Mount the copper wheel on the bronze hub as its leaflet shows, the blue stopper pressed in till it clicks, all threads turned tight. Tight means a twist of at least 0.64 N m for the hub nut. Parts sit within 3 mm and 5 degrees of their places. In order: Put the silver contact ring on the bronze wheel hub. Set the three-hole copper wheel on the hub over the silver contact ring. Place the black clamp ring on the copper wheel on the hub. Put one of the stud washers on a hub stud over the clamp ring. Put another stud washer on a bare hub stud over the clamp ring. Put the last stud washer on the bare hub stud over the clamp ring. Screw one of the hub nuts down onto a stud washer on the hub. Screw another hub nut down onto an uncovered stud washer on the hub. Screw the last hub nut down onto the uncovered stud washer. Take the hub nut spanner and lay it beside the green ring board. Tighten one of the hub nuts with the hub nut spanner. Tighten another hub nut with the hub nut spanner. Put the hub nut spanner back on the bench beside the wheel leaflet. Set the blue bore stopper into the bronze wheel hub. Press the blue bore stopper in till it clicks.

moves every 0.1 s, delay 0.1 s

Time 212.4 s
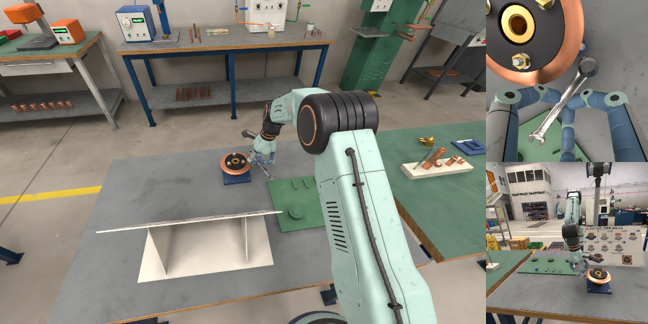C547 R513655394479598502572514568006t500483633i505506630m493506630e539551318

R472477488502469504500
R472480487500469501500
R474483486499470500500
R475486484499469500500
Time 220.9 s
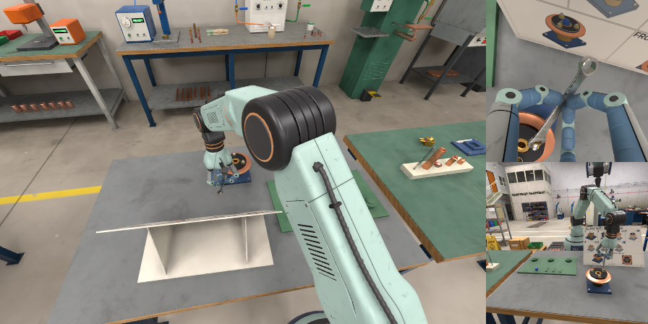C547 R483644358510597479402513513005t500485631i504506631m493507631e517544305

R514495510504521497500
R517498513505526496500
R518499513505528496500
R518500513505528496500
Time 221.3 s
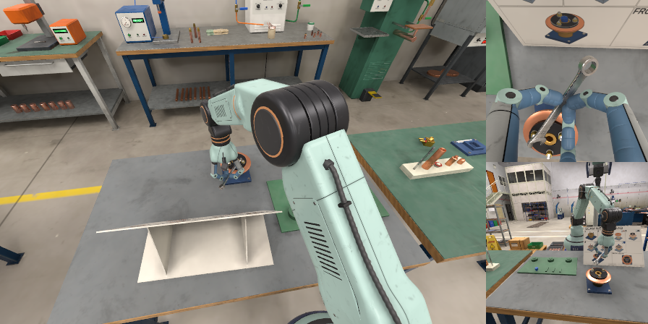C547 R489642363509598481412516545005t500485631i504506631m493507631e521542306

R518500513505528496500
R518499513504528496500
R518499513504529496500
R518500513505528497500
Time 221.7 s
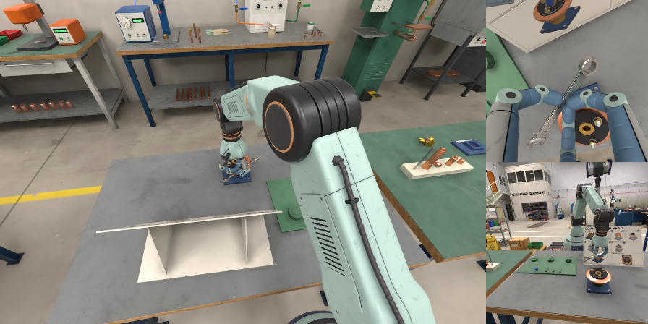C547 R497642369507598484440517578005t500485631i504506631m493507631e525542308

R518500514505528497500
R518499513504528497500
R518500513504528498500
R517500512504527498500
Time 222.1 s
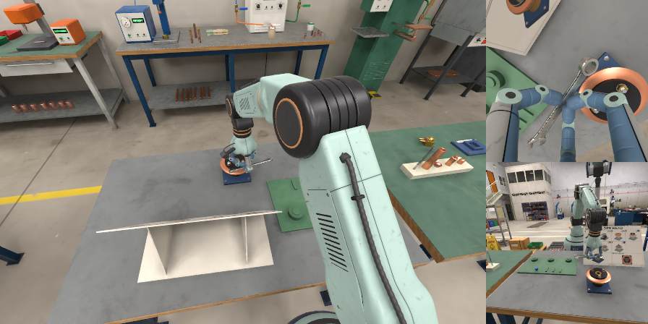C547 R505642375506599488480513597005t500485631i504506631m493507631e529542309

R515500511503524498500
R512500509503519498500
R508500506502513499500
R504499503501507500500
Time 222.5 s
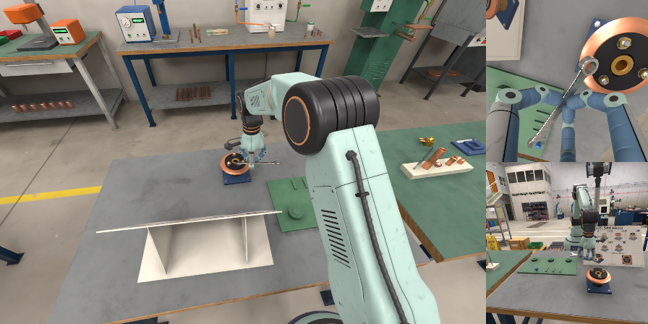C547 R511642379505599491513509599005t500485631i504506631m493507631e531543311

hold
hold
hold
R501494501500502500500
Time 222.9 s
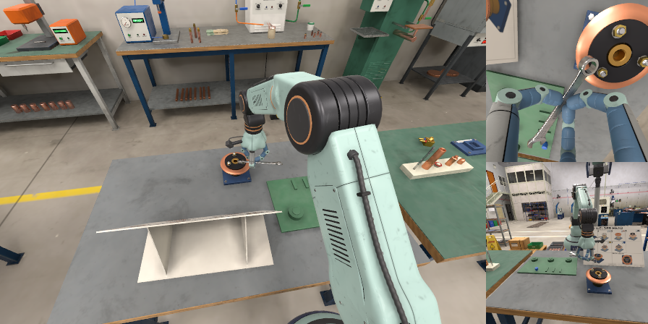C547 R511642380504599491517508598005t500485631i504506631m493507631e532543311

R504491502501506499500
R509498506502513499500
R514508510502521499500
R517514512502526499500
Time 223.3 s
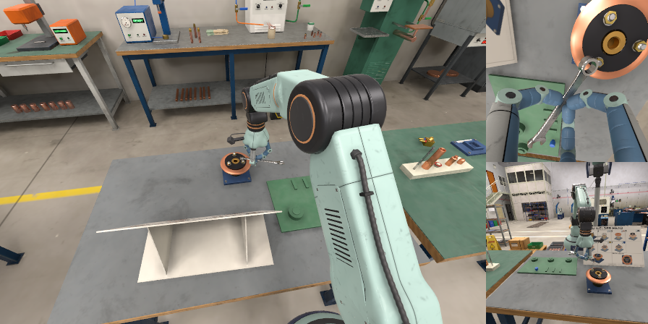C547 R515642383504600492536506593005t500485631i504506631m493507631e533543312

R518516513503528499500
R518516513504529500500
R518516513504529500500
R519517514503530500500
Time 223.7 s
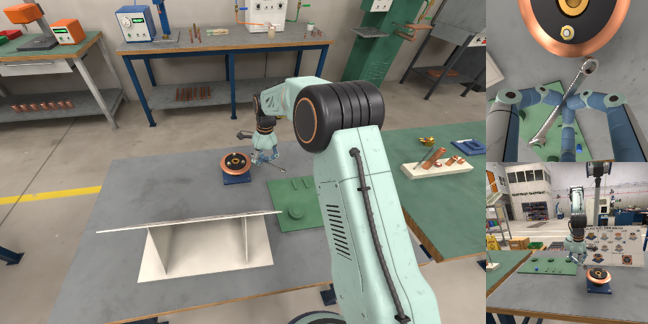C547 R523649388502600495572502570005t500485631i504506631m493507631e537547315

R519517514503530500500
R518520513503529500500
R517523512503528500500
R514528510502522500500
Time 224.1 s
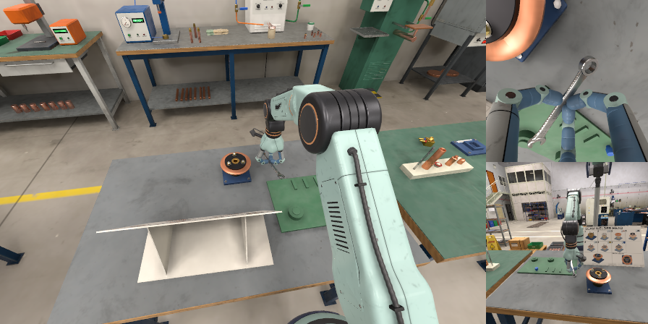C547 R531658394500600499595500531005t500485630i504506631m493507631e541553320

R510531507501515500500
R505526504501508500500
R501518501
R500513500
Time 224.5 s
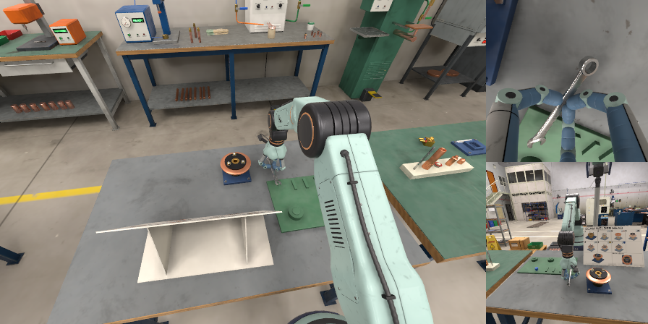C547 R533669396500600500599500517005t500485630i504506631m493507631e542560324

R499511500
R499507500
hold
hold
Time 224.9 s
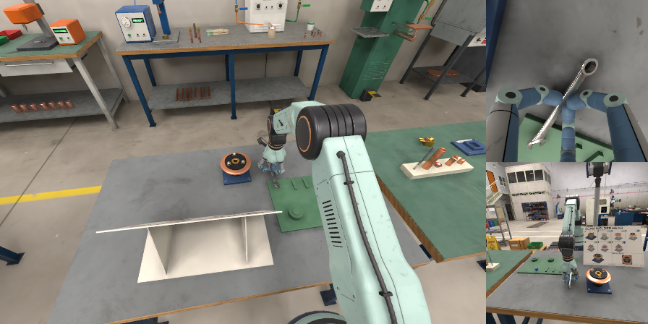C547 R533672396500600500598500517005t500485630i504506631m493507631e541561325

Rt500512492i487489485
Rt500508495i493493490m508493491
Rt500498500i506500498m496500498
Rt500491502i516506501m487505501
Rt500490502i518507502m485506502
Rt500491502i517506503m485506503
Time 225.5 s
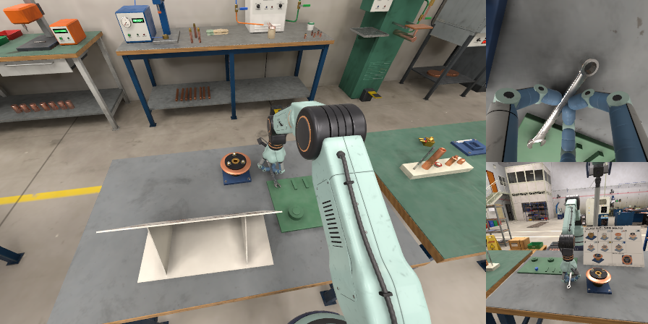C547 R533672396500600500598500517018t500480632i512509631m487509630e541561325

Rt500497501i507503501m493503502
Ri501500500m499500500
Rm501499500
Rt500501500
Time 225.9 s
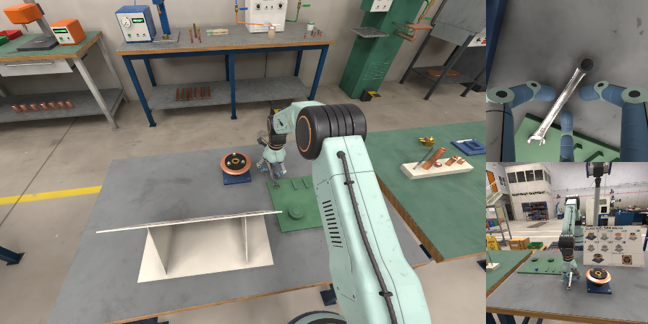C547 R533672396500600500598500517034t500475633i522512632m478512632e541561325

Rm501500500
hold
R500501500
R500504500
R500507500
R500506500
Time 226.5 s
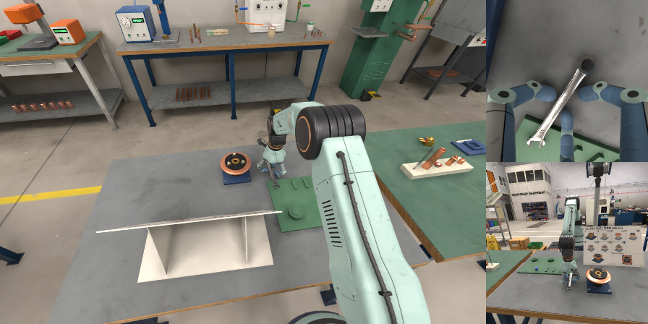C547 R533674396500600500598500517033t500475633i522512632m479512632e541562325

hold
hold
R501500499
R501498499
hold
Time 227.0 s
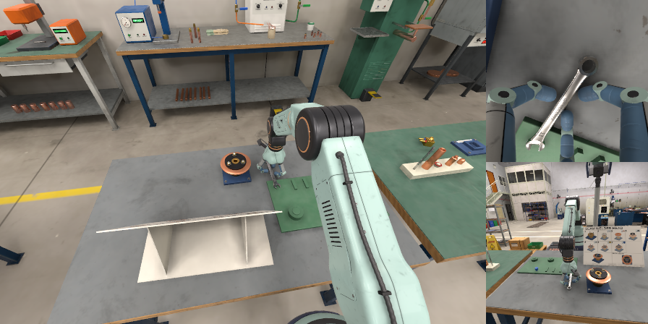C547 R533674396500600500598500517033t500476633i522512632m479512632e541562325

hold
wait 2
R500501500
hold
hold
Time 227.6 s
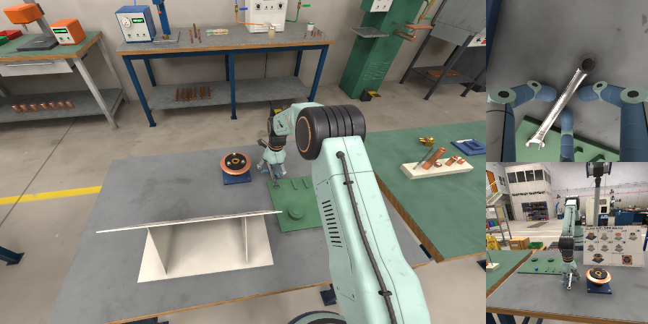C547 R533674396500600500598500517033t500475633i522512632m479512632e541562325

hold
Rt500505499i496498500m504498500
hold
Rt500504500i496498500m504497500
Rt500503500i496498500m504497500
Rt500503500i496498500m504497500
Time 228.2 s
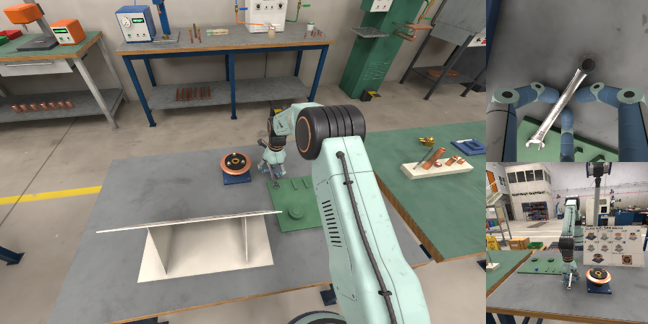C547 R533674396500600500598500517024t500480632i518510632m483510632e541562325

Rt500503500i496498500m504498500
Rt500499500i496497500m504498500
Ri496497500m499500500
Ri496497500m499500500
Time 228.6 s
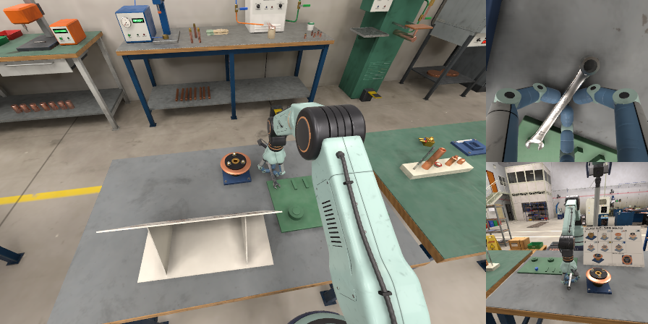C547 R533674396500600500598500517018t500481633i514508633m487508633e541562325

Ri496497500
Ri495497500
Rt500502499i499499498m501499499
Rt500504498i497498496m504498497
